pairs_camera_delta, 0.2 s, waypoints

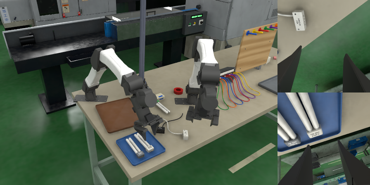R 46 189 1033, 38 91 16, 84 -41 36, 48. L 278 130 1038, -1 89 47, 95 16 -28, 75. Camera 779, 0 -85 -53

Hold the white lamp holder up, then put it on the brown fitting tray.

R: position x=+1 y=+10 z=+3 rotation rx=-2.4 ry=-3.2 rz=+3.9
